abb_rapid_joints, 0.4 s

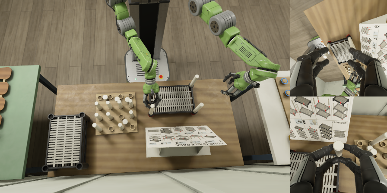R joints -20 -13 49 65 146 72 -89, 618 -54 187, 65 2 -76, 3 -100 0, 19, tips 18 -17 146, 18 18 146, -18 6 143, -18 -5 143. L joints 22 41 46 15 130 150 -104, 599 355 327, -11 -25 -96, 91 -41 0, 52, tips 18 34 147, 18 -34 146, -18 -34 146, -18 34 146. Torso joints 752. Base. Camera 940 -151 1266, -33 5 -94, 10 99 2
T_ROB_R: MoveAbsJ [-20.2,-13.2,48.6,65.0,146.4,72.3,-89.4], vmax, fine, tool0;
T_ROB_R: g_MoveTo 18.6;
T_ROB_R: Set_thumb [18.2,-16.9,146.3];
T_ROB_R: Set_index [18.4,17.7,146.4];
T_ROB_R: Set_middle [-18.4,5.6,142.6];
T_ROB_R: Set_ring [-18.4,-5.1,142.7];
T_ROB_L: MoveAbsJ [21.9,41.0,46.3,15.5,130.1,150.1,-104.1], vmax, fine, tool0;
T_ROB_L: g_MoveTo 51.5;
T_ROB_L: Set_thumb [18.4,33.9,146.8];
T_ROB_L: Set_index [18.4,-33.6,146.5];
T_ROB_L: Set_middle [-18.4,-33.6,146.5];
T_ROB_L: Set_ring [-18.4,33.7,146.5];
Set_torso [751.8];
Set_base [0.0,0.0,0.0];

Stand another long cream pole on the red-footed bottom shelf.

T_ROB_R: MoveAbsJ [-20.2,-12.1,46.1,63.5,147.2,68.7,-87.5], vmax, fine, tool0;
T_ROB_R: g_MoveTo 3.2;
T_ROB_R: Set_thumb [18.3,1.1,138.2];
T_ROB_R: Set_index [18.4,-8.4,134.4];
T_ROB_R: Set_middle [-18.4,-8.5,135.6];
T_ROB_R: Set_ring [-18.4,8.9,134.8];
T_ROB_L: g_MoveTo 52.0;
T_ROB_L: Set_thumb [18.4,34.1,146.8];
T_ROB_L: Set_index [18.4,-34.0,146.5];
T_ROB_L: Set_middle [-18.4,-34.0,146.5];
T_ROB_L: Set_ring [-18.4,34.0,146.5];
Set_base [0.1,0.0,0.0];
